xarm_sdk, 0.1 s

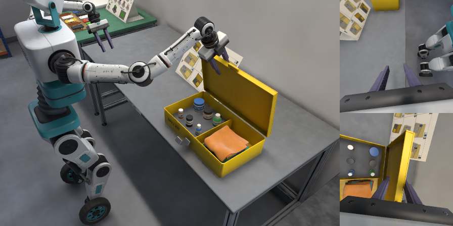R 656 -512 328, 50 0 -87, 87 1 50, 48. L 409 243 172, 10 -52 -85, -98 -18 0, 51. Base. Camera -145 -1285 994, 42 63 -65, 83 -56 -1
right.set_servo_cartesian([656.4, -512.0, 327.8, 150.0, 0.2, 90.3])
right.set_gripper_position(322)
left.set_servo_cartesian([408.5, 242.9, 172.4, -179.8, -32.0, -79.9])
left.set_gripper_position(339)
base.move(0.0, 0.0, 0.0)

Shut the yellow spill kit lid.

right.set_servo_cartesian([656.9, -511.9, 327.6, 150.0, 0.2, 90.3])
left.set_servo_cartesian([408.8, 242.9, 172.2, -179.8, -32.0, -79.9])
base.move(-2.1, 0.0, 0.0)
